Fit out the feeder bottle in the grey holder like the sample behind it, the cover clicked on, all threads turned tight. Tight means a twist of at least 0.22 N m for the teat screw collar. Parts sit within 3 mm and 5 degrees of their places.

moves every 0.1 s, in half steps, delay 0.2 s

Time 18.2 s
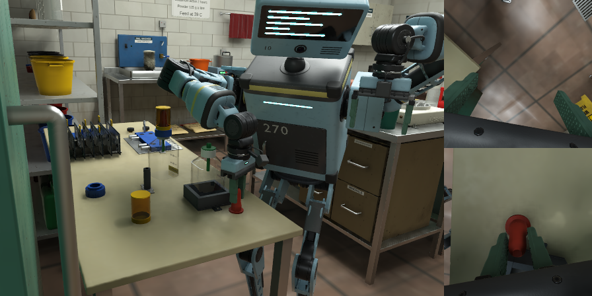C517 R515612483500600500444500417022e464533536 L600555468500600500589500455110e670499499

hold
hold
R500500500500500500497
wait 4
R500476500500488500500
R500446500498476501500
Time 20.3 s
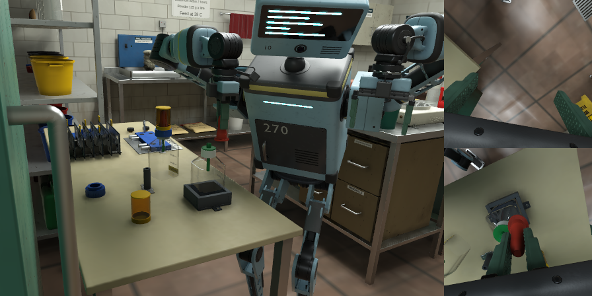C517 R500561493500600499538499407018e454516554 L600555468500600501589500455110e670499499

R482516513501484502500
hold
hold
hold
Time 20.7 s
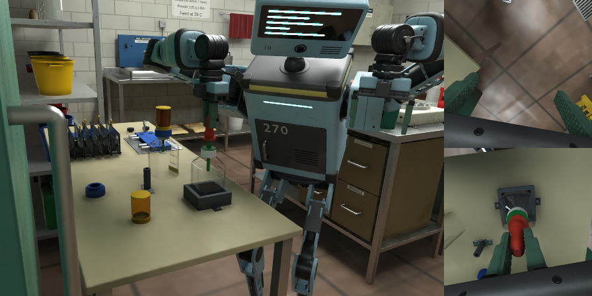C517 R493564499500600500558500419018e447520560 L600555468500600501589500455110e671499499

R500516500
R500532500
R500532500
R500522500
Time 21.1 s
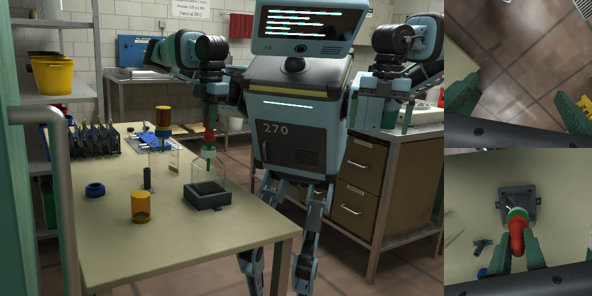C517 R493565499500600500558500419018e447520560 L600555468500600500589500455110e671499499

R501522502
hold
hold
R500498500500500500505
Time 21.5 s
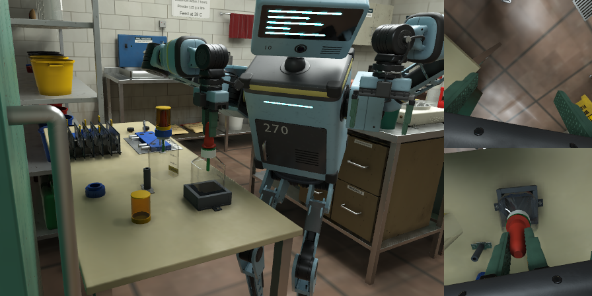C517 R493570499500600500558500419020e446523560 L600555468500600500589500455110e670499499

hold
hold
R500500500500500500522
hold
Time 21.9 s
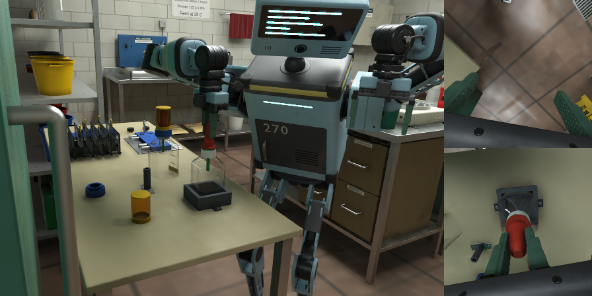C517 R493570499500600500558500419021e446523560 L600555468500600500589500455110e670499499

hold
hold
R499486498500500500534e502490503
R497462500e506478505
